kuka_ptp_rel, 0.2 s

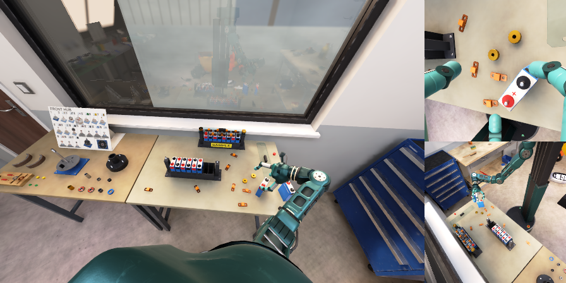R joints 17 34 72 73 -105 102, 559 39 1000, 5 50 -86, -9 -86 -50, 94, tips 0 -55 153, 48 28 153, -48 28 152. Torso joints 755. Base. Head 34 46. Camera 97 45 1651, 57 39 -72, 56 -83 0

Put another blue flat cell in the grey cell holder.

PTP_REL {A1 0.05, A2 -0.61, A3 -1.91, A4 -0.65, A5 1.12, A6 -2.32}
GRIP(94.8)
